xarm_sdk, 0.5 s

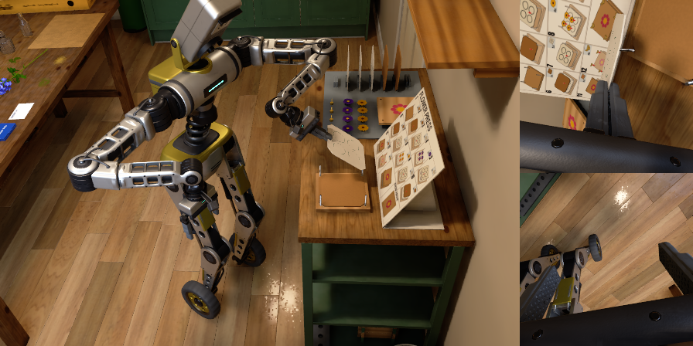R 300 -340 125, 0 0 -100, 0 -100 0, 110. L 452 147 186, 69 41 -59, -51 -30 -80, 0. Base. Camera 1127 -1038 1253, -48 57 -67, 81 58 -8
right.set_servo_cartesian([299.8, -340.2, 124.5, 180.0, 0.0, -0.1])
right.set_gripper_position(850)
left.set_servo_cartesian([452.1, 147.5, 185.6, -126.5, 0.2, -59.5])
left.set_gripper_position(3)
base.move(0.0, 0.0, 0.0)

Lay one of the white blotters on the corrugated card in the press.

right.set_servo_cartesian([299.8, -340.1, 124.6, 180.0, 0.0, -0.1])
left.set_servo_cartesian([475.3, 57.0, 146.9, -112.7, 0.0, -59.0])
left.set_gripper_position(2)
